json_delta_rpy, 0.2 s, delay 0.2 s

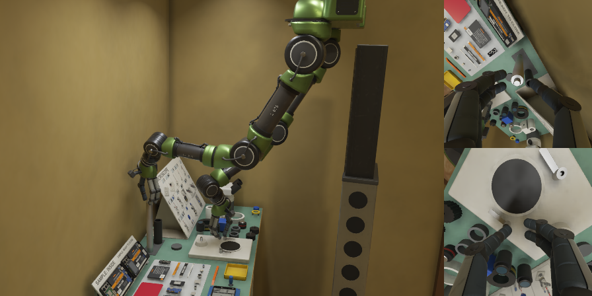R 404 44 835, -1 -2 -100, 51 86 -2, 20, tips 0 -19 148, 12 18 146, -12 18 146. L 652 203 1008, -4 2 -100, 87 -49 -5, 38, tips 0 28 146, 12 -27 147, -12 -27 147. Base. Camera -104 1579 1591, 31 -92 -23, -95 -32 3

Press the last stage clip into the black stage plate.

{"right": {"position": {"x": -0.5, "y": -0.1, "z": 0.2}, "thumb": {"thumb_x": 0.0, "thumb_y": 0.2, "thumb_z": -1.6}}, "left": {"position": {"x": -0.6, "y": 0.2, "z": -8.2}}}
